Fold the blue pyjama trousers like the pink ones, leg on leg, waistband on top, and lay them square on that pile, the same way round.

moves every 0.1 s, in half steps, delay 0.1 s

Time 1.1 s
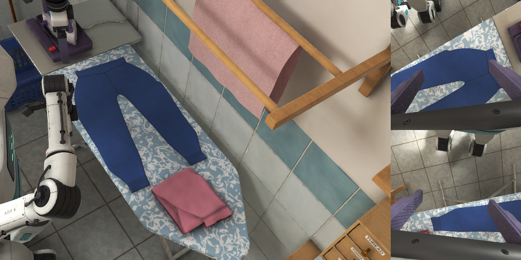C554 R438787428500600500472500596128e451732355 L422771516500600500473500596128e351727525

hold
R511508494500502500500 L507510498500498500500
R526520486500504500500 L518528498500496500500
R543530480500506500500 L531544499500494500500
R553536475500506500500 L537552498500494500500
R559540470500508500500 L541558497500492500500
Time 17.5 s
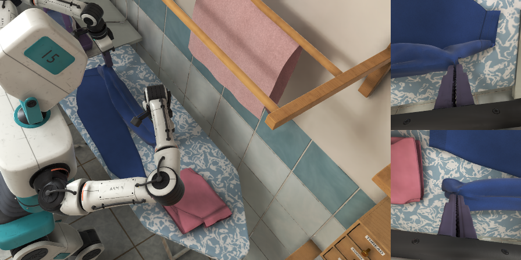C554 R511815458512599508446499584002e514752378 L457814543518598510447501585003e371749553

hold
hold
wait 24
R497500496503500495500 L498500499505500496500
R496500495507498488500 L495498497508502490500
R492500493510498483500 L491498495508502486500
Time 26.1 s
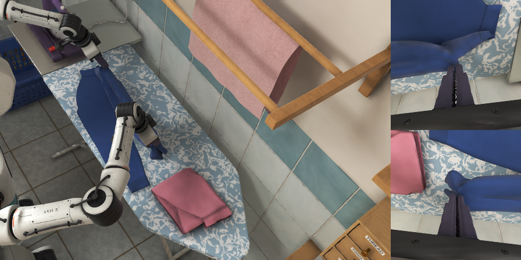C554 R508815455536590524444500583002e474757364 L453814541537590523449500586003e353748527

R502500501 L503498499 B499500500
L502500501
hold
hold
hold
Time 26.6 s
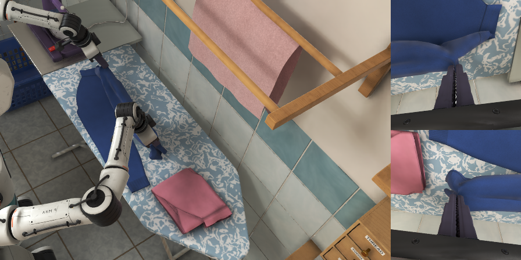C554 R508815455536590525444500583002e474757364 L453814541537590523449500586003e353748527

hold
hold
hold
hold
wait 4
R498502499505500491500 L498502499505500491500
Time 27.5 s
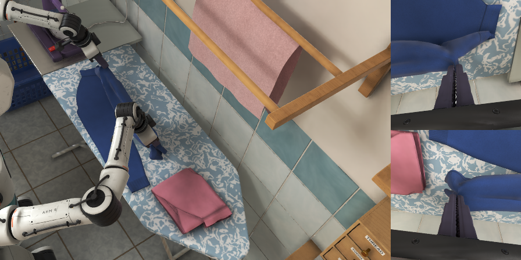C554 R508815455536590524444500583002e474757364 L453814541537590523449500586003e353748527

R497504496511498483500 L497504498510502483500
R494506494514496478500 L493506496513504477500
R494508494515498476500 L491508495514504476500
R492510493518498476500 L491510495516504472500
R490510492519496474500 L490512492516504472500
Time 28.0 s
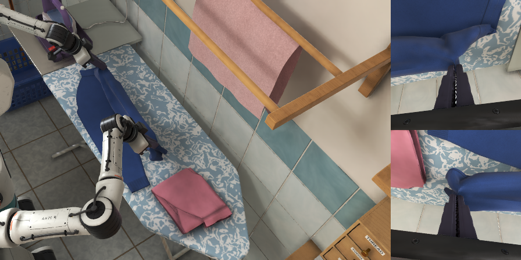C554 R506817454552577537442500582002e475758354 L451816541556576532451500587003e340751530

R488512489519494474500 L488512489516504472500
R486514488518494476500e502520467 L485514490515504474500
R483516489517494477500 L483518489512506475500
R482518488514494478500 L481518489512506475500
R482520488514494478500 L481520489513506477500e459544507
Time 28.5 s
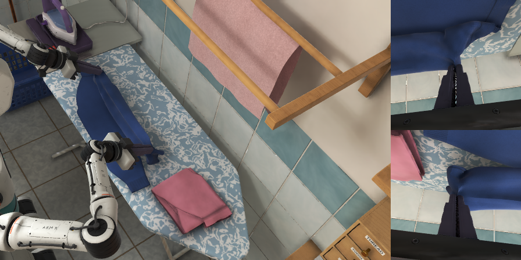C554 R502821451565556551438500578002e476765345 L447820537574555538454500589003e328764534

R480520487515494481500 L482520488512508479500e464538503
R480520487514494483500 L481520485509508480500e466534499
R479520488513492484500 L480522487508508482500e469532499
R480520487511492488500 L480520487509508484500e474530497
R482520488510494490500 L480520487507506488500e479522497
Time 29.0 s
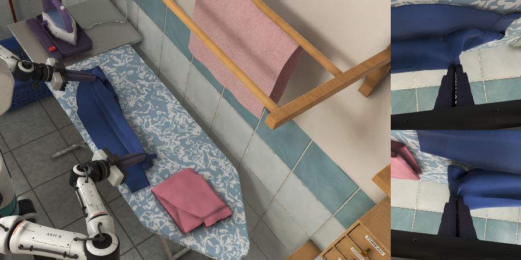C554 R496827447569538562433500574002e477776339 L442826533585538536461500592003e319773534

R483520489508494490500 L483518490504506489500e480522496
R486516492506494494500 L488516493502506492500e486514497
R491508495 L493510496e492508498
R497502498501500498500
hold
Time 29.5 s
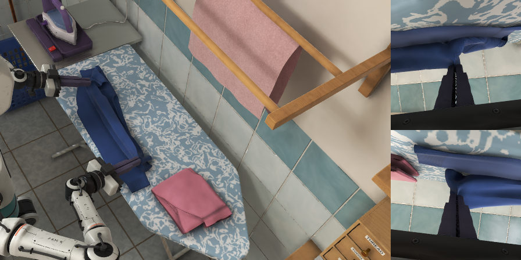C554 R493830445568532566430500572002e476781337 L439830531589532534464500593003e315776533

L500500500
hold
hold
R502500501
hold
R502500501
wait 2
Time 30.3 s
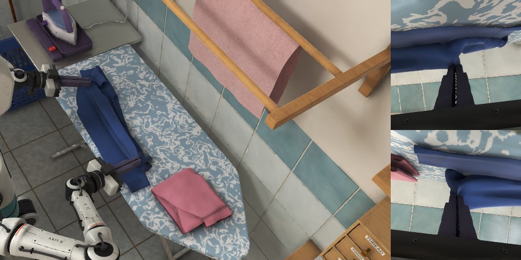C554 R494830445568532566431500572002e476781337 L439830531588532534464500593003e315776533

L500500500501500498500
hold
hold
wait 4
R491506495500496500500 L493506496500502500500
R485510490501494498500 L486512492501504498500
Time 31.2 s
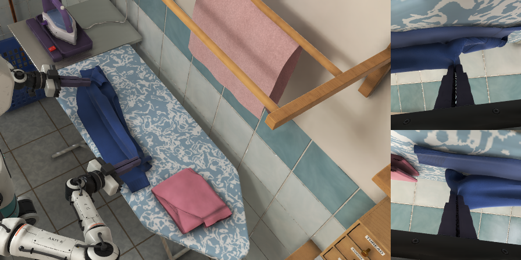C554 R493830445568531566430500572002e476782336 L439830531589531534464500593003e315777533

R478514486504494497500 L482516488502506497500e478510495
R476516485504494497500 L477518487502508497500e478510490
R473518483503492499500 L476520486502508497500
R471520482501492498500e493510484 L474520485502506497500
R471520482502494497500e496516486 L473522483501506498500e468524487
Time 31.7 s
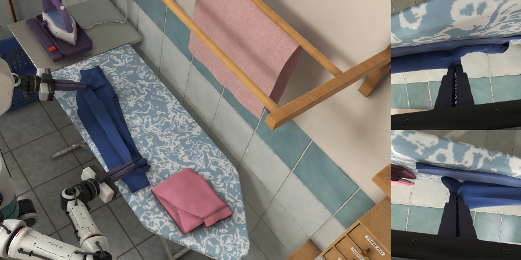C554 R487835441564529571426500567002e475786331 L433835528592528529470500595003e307782530

R475518484e493528480 L474520485501504498500
R476516485503496499500e488530480 L477514487501504498500
R479512488e491522483 L481512489
R488506493e494512490 L490508492e480520487
Le491510495
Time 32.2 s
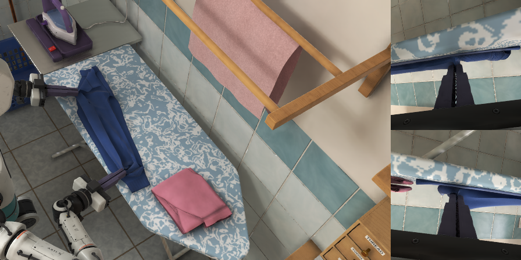C554 R480839437562527574424500564002e472792327 L426839524593527526473499596003e298789525

L500500500
hold
hold
hold
R501506498 L501506503498502499500e505494503
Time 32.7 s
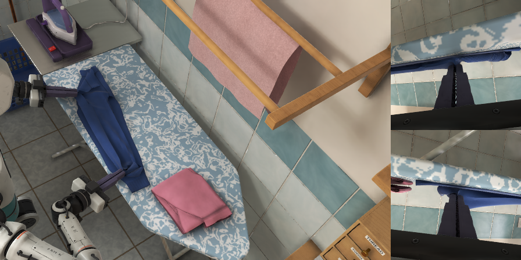C554 R480839437562527574424500564002e472792327 L426839524593527526473499596003e298790525

R503512499499500497518 L500510504498502499517e506492506
R504510497 L498508503e502498501
R502504497500500500538 L498504503500500500537e495504497
R501500494 L497502505e489512491
R502500492500500500540 L495500504500500500514
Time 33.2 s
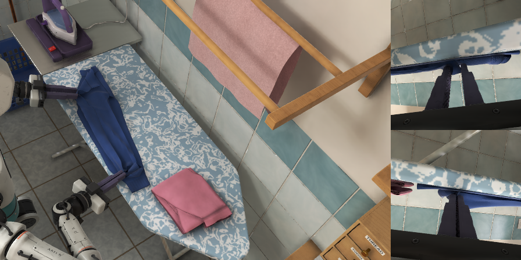C554 R481841436562526574424500565011e472793326 L426841525593526525474500597040e297790524

R499500493500500500524 L494498503
R496500491 L488500500
R490498485499500502500 L481498497499500502500
R486496481496500503500 L474496493500500504500e459518466
R490498485 L481498494
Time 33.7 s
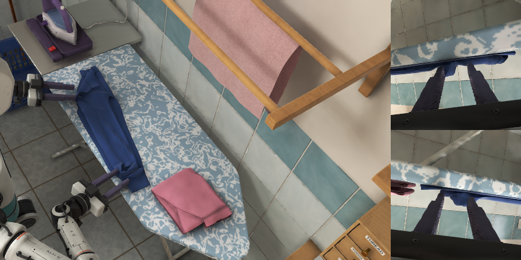C554 R480841433562527573424500565045e470792322 L423840525593527525474500597045e289795518

hold
hold
hold
R500498500 L500498500
R500490500e496496495 L500490500e500490500
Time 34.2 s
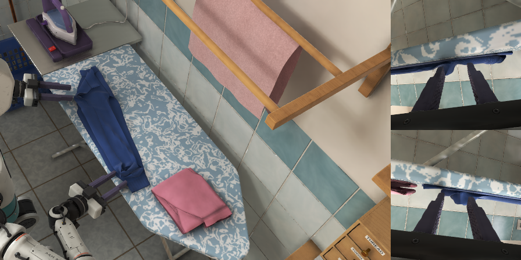C554 R479840432562528573424501565045e470792322 L421840525593528525474500597045e288796517

R500474500e497480496 L500476500e500476500
R500460500e499464497 L500460500e498464499
R499452502e499456497 L500450500e498456499
R500450500e499454497 L500450500e498452499
R500454500e500454500 L498456499e500454500
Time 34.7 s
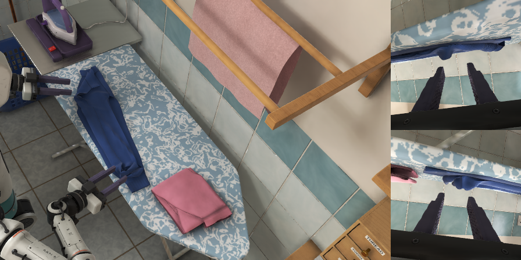C554 R479829432562528573424501565045e470783320 L421829524593528525474500597045e288786516

R500458500e500456500 L500458500e500456500
R500460500e500458500 L500460500e500458500
R500470500e501462503 L499468502e502462501
R500486500e503478504 L499484502
hold
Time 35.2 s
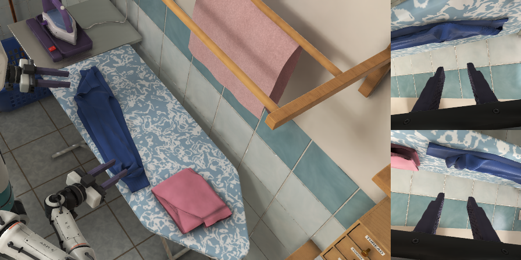C554 R479820432562528573424501564045e470772321 L421820525593528525474500597045e288776517

hold
hold
hold
hold
Le494516490
Le488536477
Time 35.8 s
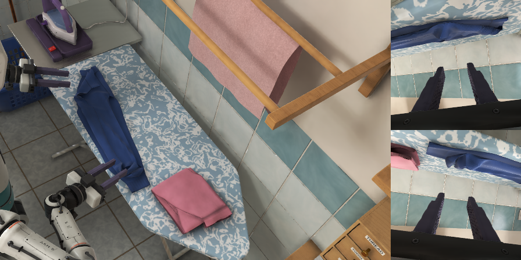C554 R479820432562528573424501565045e470773321 L421820525593528525474500597045e287777516

Le483546470
Le485546469
Le489542471
Le493540471
Le493540471
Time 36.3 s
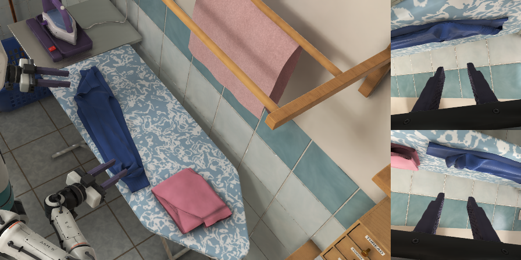C554 R479820432562528573424501565045e470773321 L421820525593528525474500596045e284789508

Le496540470
Le499540470
Le500540468
Le502540467
Le504542463
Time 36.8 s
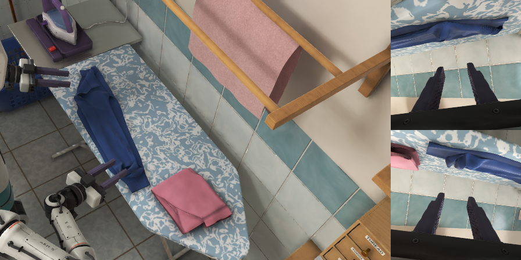C554 R479820432562528573424501565045e470773321 L421820525593528525474500596045e284800499

Le507544463
L500500500e512546458
Le511536467
hold
hold
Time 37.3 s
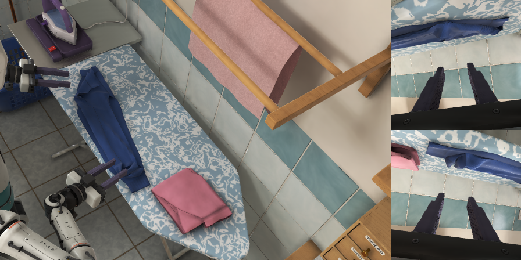C554 R479820432562528573424501565045e470773321 L421820525593528525474500597045e286810490

hold
R505500503493502508500 L500502500497498510500
R509502505484504516503 L498502499495496518503
R510504508479506521500 L497502501493494521500
R508506507477508521504 L496504503491494525504
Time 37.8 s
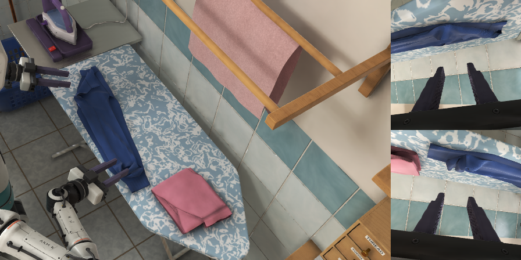C554 R480821433561541568425500567049e471768324 L420821524588539526471501596045e289811494

R506506506476508523500 L496504503492494527500
R505504503475508525500 L495504502491494529506
R503504502474508527500e512442541 L493504501490494531500
R500506500473508528505 L491504500489492533500
R497506498473508528500 L490506501489492533500
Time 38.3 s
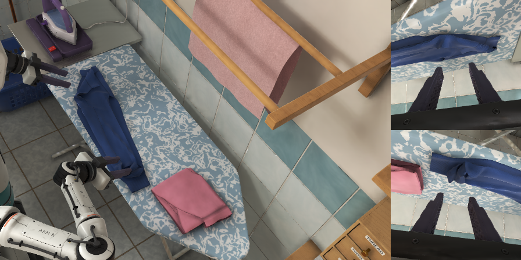C554 R482822434552569550431500572054e475755333 L419822525572564527465501594051e300804512

R496506495473508528503 L490506501487492532504
R494506494476508528500 L487504502486492533500
R490504492478508527500 L486504501486494533503
R486504492478508527500 L487504499487494532500
R481504489478508527505 L487504499485494531503
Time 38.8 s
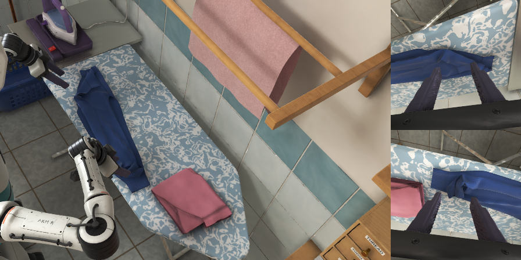C554 R479823432535589529437500577057e476747342 L415823525547586522458500591058e317796526

R476504489479506525500 L487502499485494531500
R473504487483506523500 L485502498486494529500e558490516
R471502486484506521500 L483502497487492527500e543478517
R468500484484506521504 L483502497486492524505e538478514
R468500484487506520500 L485500498487494523500e532478513
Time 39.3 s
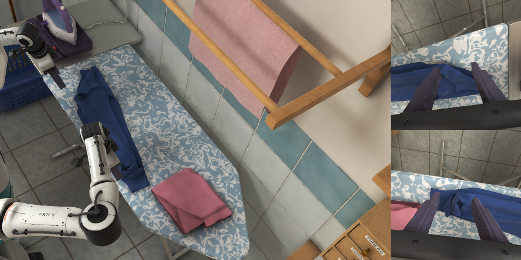C554 R472824428515598511441500581066e476745349 L411824525521597511451500587066e331792530

R469500485489506517500 L485500498488494521500e525476512
R468502484490506515500 L485500498489494519500e519476511
R469502485490506513504e500494509 L487500499490494517504e516478509
R473500487494504510500 L488500500490496515500e512480507
R478500490495502509500 L489500499491496511500e510488503
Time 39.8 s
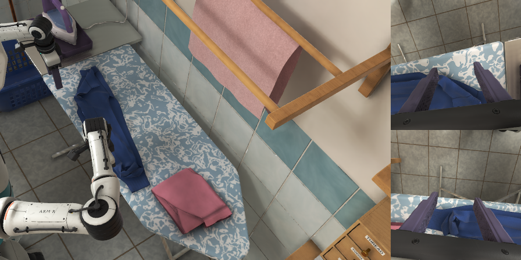C554 R463824424502600501446500584070e476744351 L407824524503600501447500585070e337786533

R485500494 L493500501496498507500
hold
hold
hold
B504500500
B515500500
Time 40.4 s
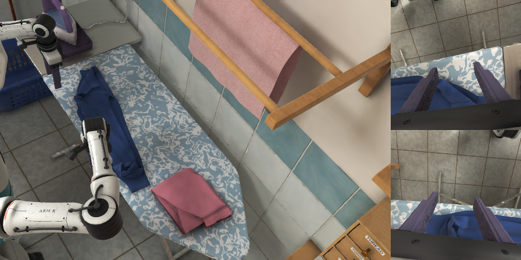C554 R461824424500600500446500584070e477744351 L406824524500600500446500584070e338786533

B529500500
B543500500
B552500500
B556500500
B555500500
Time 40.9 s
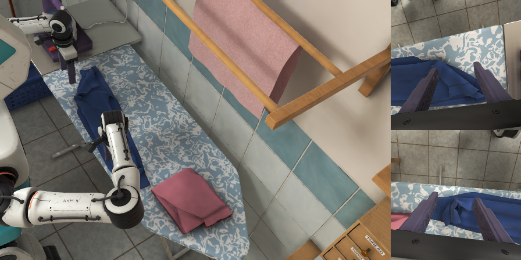C554 R479824435500600500446500584070e497744363 L424824535500600500446500584070e358786546

B550500501
B540500501
B526500500
B511500500
hold
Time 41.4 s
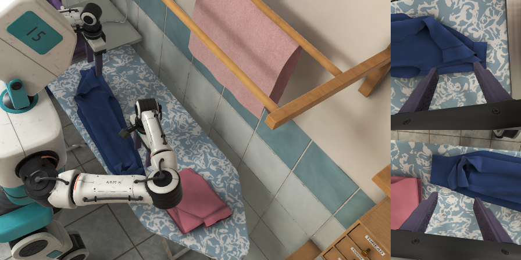C554 R499824446500600500446500584070e513744374 L443824547499600499446500584070e374786555

hold
hold
hold
hold
hold
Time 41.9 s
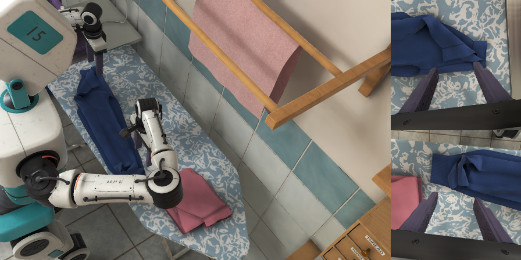C554 R498824446500600500446500584070e513744373 L442824547500600500446500584070e374786555

R497504501500500500497 L499504497500508500500
R495508502 L500508496500516500496e492494502
R490510501 L501512494500520500500e493482505
R490510501 L501512494500524500494e490480506
R490512501500500500491 L499512493500526500500e488484505
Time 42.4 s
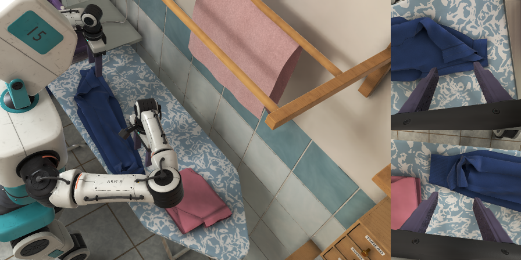C554 R496825446500600500446500584067e513745374 L442826546500600500457500590070e372783556

R488512500500500500486 L500514491500528500500e491484504
R486514501 L500516491500530500497e492490502
R487514502500500500494 L500516491500532500494
R487514502 L500518491500532500500
R487514502500500500496 L499518490500532500500
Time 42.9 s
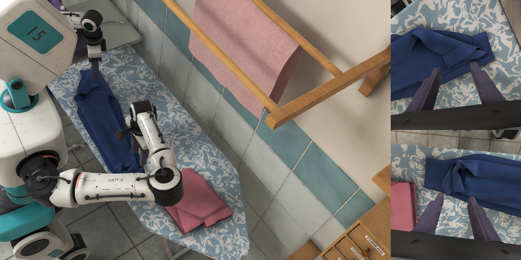C554 R493829447500600500446500584047e514746376 L442830543499600500485500599058e371781556

R487514502 L499516490498530499500
R488514500500500500496 L499514493498528499496
R490512501 L499514493500526500500
R490510501500500500497 L499514493501526498500
R490510501 L501512494501522498500
